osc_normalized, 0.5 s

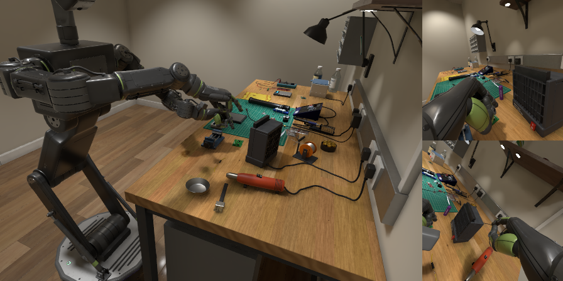R 614 80 241, 29 20 -94, 77 52 35, 0, tips 33 78 95, 29 108 122, 6 40 64, -10 37 59, -22 37 54. L 579 279 114, 68 15 -72, -26 -87 -43, 0, tips 21 -44 80, 17 -47 124, 6 -44 75, -10 -40 67, -22 -39 60. Camera 878 -694 575, -33 82 -47, 92 40 4

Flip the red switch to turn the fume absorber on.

[-0.020, -0.029, 0.013, 0.000, 0.000, 0.000, 1.00, 0.000, 0.000, 0.000, 0.000, 0.000, 0.000, 0.000, 0.000, 0.000, 0.000, 0.000, 0.000, 0.000, 0.000, 0.000, 0.001, 0.001, -0.002, -0.002, 0.002, -0.016, 1.00, 0.000, 0.000, 0.000, 0.000, 0.000, 0.000, 0.000, 0.000, 0.000, 0.000, 0.000, 0.000, 0.000, 0.000, 0.000]
